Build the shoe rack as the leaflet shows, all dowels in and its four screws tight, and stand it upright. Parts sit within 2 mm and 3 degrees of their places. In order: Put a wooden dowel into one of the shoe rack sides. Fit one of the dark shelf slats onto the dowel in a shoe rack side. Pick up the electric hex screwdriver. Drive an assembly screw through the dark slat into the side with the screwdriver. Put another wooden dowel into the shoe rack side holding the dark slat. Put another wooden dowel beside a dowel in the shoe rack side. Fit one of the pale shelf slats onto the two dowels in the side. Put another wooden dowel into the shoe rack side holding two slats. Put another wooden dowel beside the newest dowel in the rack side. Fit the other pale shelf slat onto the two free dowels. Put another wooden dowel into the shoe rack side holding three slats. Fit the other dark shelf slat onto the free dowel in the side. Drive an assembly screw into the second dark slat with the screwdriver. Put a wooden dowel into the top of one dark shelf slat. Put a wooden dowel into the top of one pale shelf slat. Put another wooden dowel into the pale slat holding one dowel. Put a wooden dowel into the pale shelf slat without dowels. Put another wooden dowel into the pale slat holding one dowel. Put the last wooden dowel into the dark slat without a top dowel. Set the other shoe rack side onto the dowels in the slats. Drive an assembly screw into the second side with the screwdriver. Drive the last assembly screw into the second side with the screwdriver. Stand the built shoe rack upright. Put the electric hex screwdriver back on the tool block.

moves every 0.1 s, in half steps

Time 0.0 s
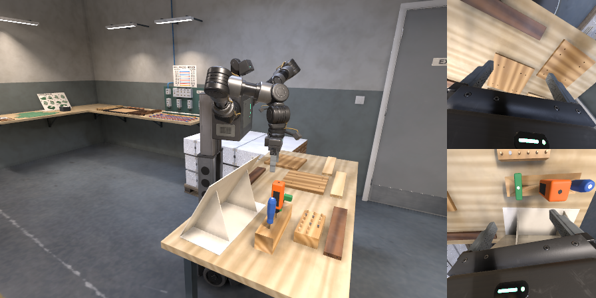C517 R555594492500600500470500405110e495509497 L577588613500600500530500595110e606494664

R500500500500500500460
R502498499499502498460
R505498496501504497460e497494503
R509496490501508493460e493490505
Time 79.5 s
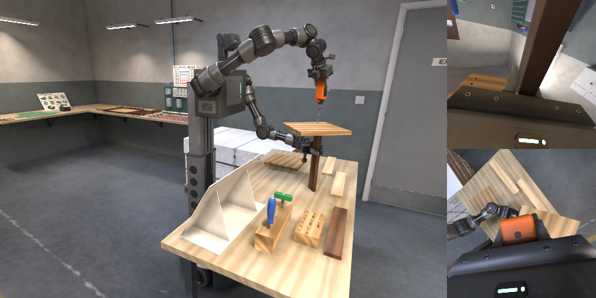C517 R628522574536590525558500418042e543467540 L628600554512496401599501512017e572597662

R506530498
R506530498
R506530498
R505530496
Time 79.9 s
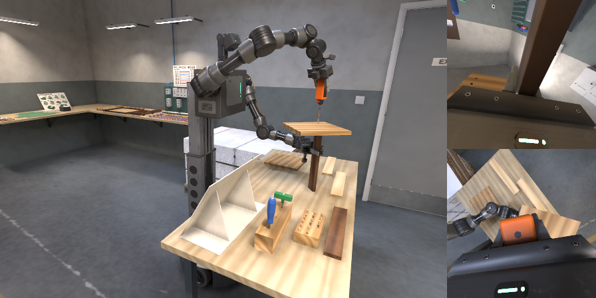C517 R628522574536590525558500418042e543468539 L628600554511496401599501511017e572597662

R505530496
R505530496
R506530498
R506530498
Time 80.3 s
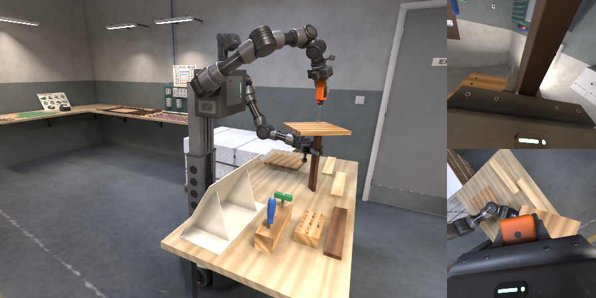C517 R628523574536590525558500418042e543468539 L628600554511496401599501511017e572597662

R506532498 L506500500
hold
R505532496
R505532496
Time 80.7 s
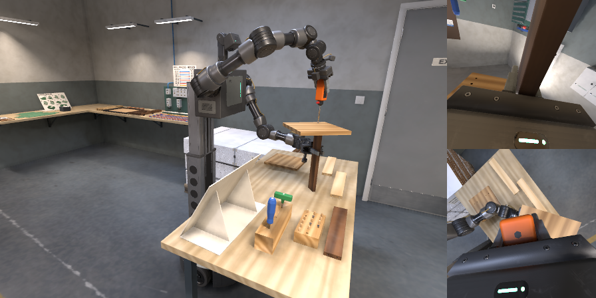C517 R628523574536590525558500419042e543468539 L628600554511496401599501511017e572597662

R505532496
hold
R506532498
R505532496
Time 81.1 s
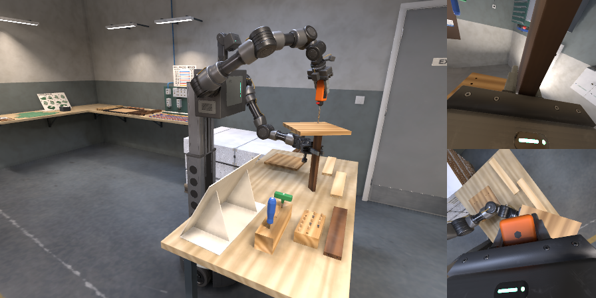C517 R628524574536590526558500419042e543469538 L628600554511496401599501511017e573597662

R505534496
hold
R505534496
hold
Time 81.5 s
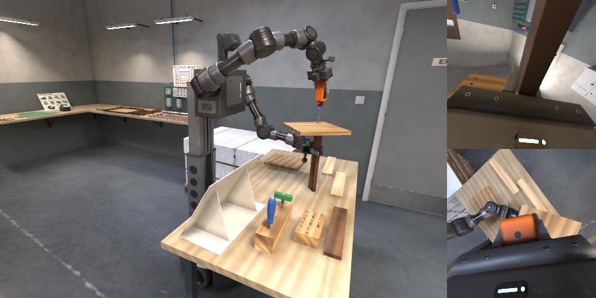C517 R628524574536590526559500419042e543469538 L628600554511496401599501511017e573597662

R506534498
hold
R505534496
hold
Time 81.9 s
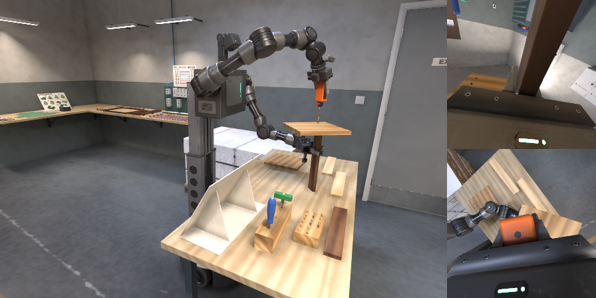C517 R628525574536590526559499419042e543469538 L628600554511496401599501510017e573597662

hold
R505532496
hold
R506532498
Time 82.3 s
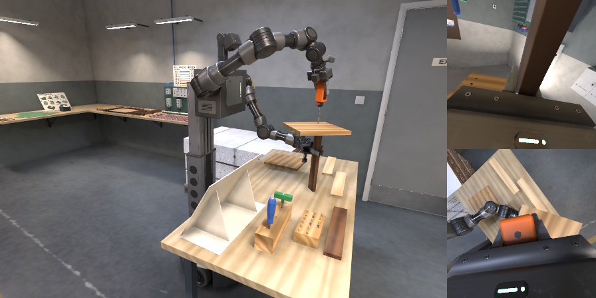C517 R628525574536590526559499419042e543470538 L628600554510496401599501510017e573597662

hold
hold
hold
hold
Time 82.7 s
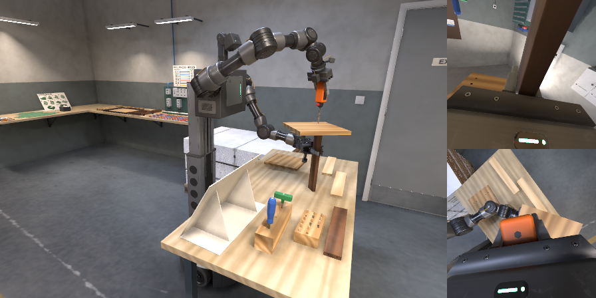C517 R628526574536590526559499419042e543470538 L628600554510496401599501510017e573597662

hold
hold
hold
hold
R504520494
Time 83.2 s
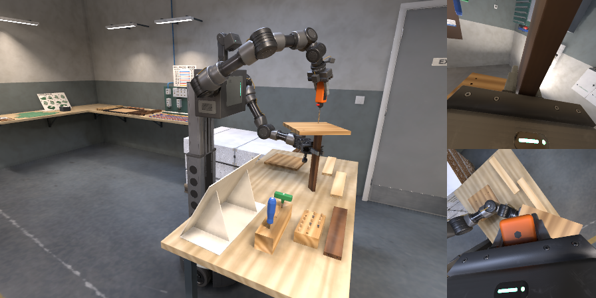C517 R628526574536590526560499420042e544470538 L628600554509496401600501509017e574596662

R502512495
R503502497
R501486497
R497460499
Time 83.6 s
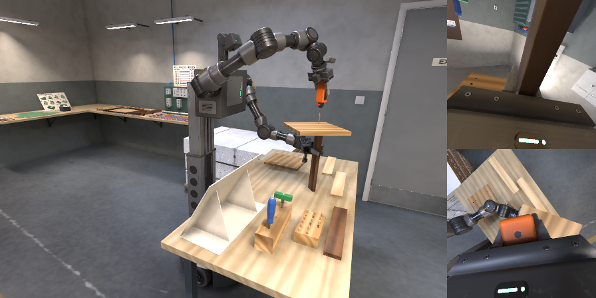C517 R629526574535590526560499420042e544470538 L628600554509497400600501509017e573597662

R487430501e482456525
R469404504e467442520
R450382505e456434514
R438398506e453444506
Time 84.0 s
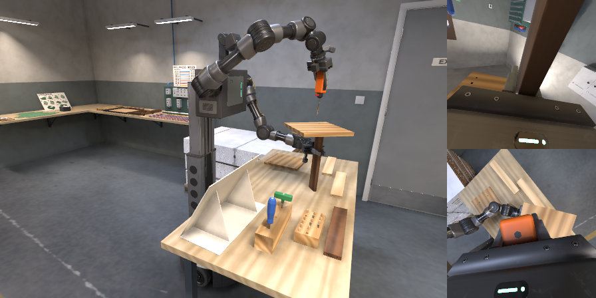C517 R625512574536590524556500417042e539461542 L629600555514497401599501514017e571598662

R439398503e449442508
R441398503e440436516
R441398505e439436525
R444408506e442442526
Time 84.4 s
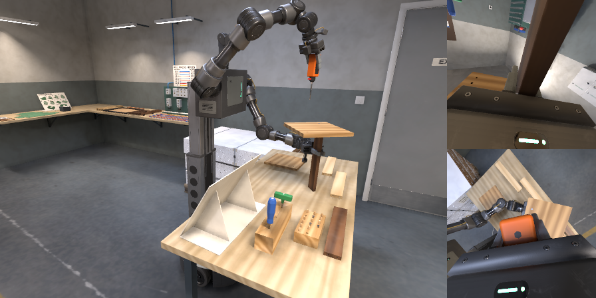C517 R613492574536590524555500417042e528448544 L629600554514498401599501514017e571598661

R450420505e447450528
R464440502e458462524
R474456500e471476518
R485472500e483490511
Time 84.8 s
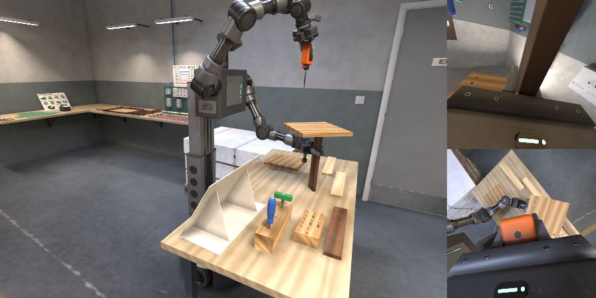C517 R605479575536590524556500417042e519440549 L629600554514497401599501514017e571597662

R489482500
hold
R494494502
hold
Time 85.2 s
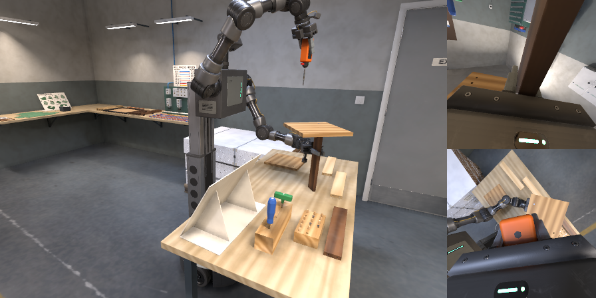C517 R604477575535590524556500417042e518439551 L629600554514497401599501514017e571598661

R498498501
hold
hold
L498492501
L498484501
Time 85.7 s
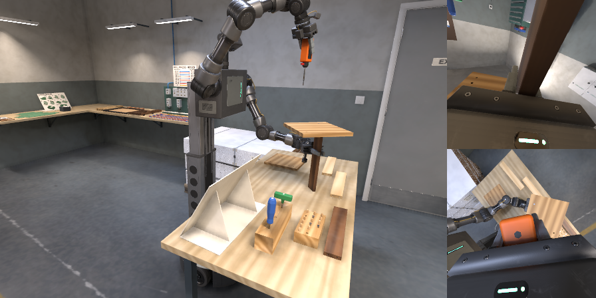C517 R604477575535590524556500417042e518439551 L629600554514497401599501514017e571598661

L498472501
L497460499
L494458500499500498500e494498492
L492464501505502491500e496500495
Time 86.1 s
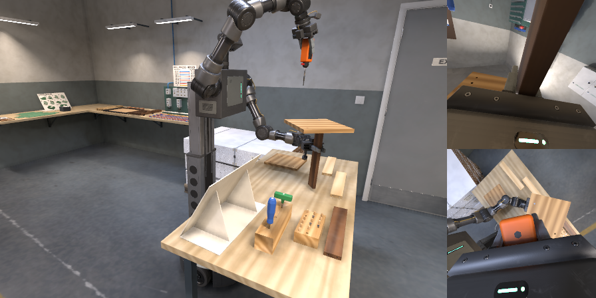C517 R604477575535590524556500417042e518439551 L628595554514498401599501514017e570598661

L490482502512502487500e501500502
L487498501518502480500e505502507
L483508501522504476500e508500510
L481512501524508475500e513498510
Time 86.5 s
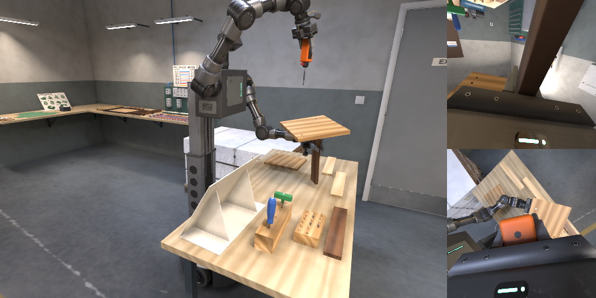C517 R604477575535590524556500417042e518439551 L626595554513511401598484511017e571598662

L481512501526510474500
L481514501527510472500
L481518501525512472500
L479522502525514472500
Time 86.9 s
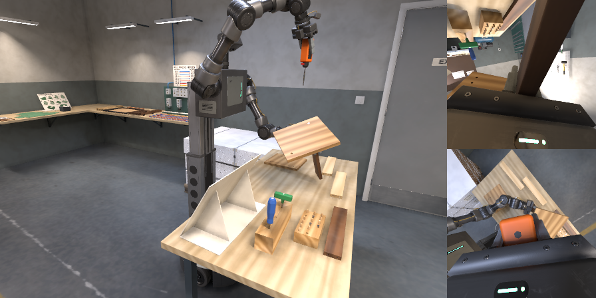C517 R604477575535590524556500417042e518439551 L623598554510527404593464500017e575597664

L482516503524518473500
L481504501521518472500
L482490503521520472500
L480478504519522473500
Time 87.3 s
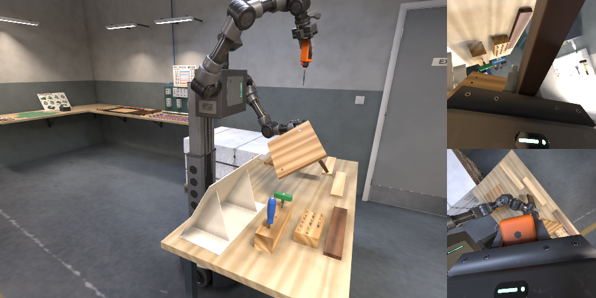C517 R604477575535590524556500417042e519439551 L620602554508544410581445480017e582593665

L484466502517522473500
L484466502516522472500
L483462501515524472500
L484462502513526473500
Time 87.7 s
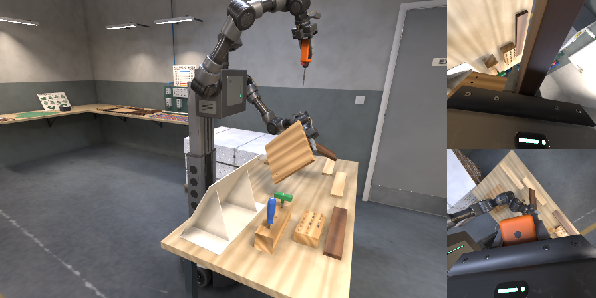C517 R604477575535590524556500417042e519439551 L617597554506557418557431456017e590586663

L486462502510528472500e532460478
L486468502509528470500
L483470501508528471500
L484472502508526471500
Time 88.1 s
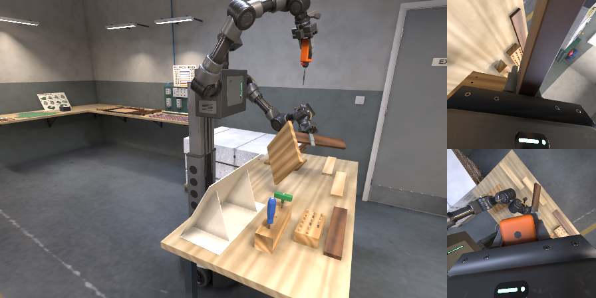C517 R604477575535590524556500417042e518439551 L614591554504562422528424441017e596579660

L486474502506526472500
L487478501503528471500
L486480502501528471500
L486480502501526471500
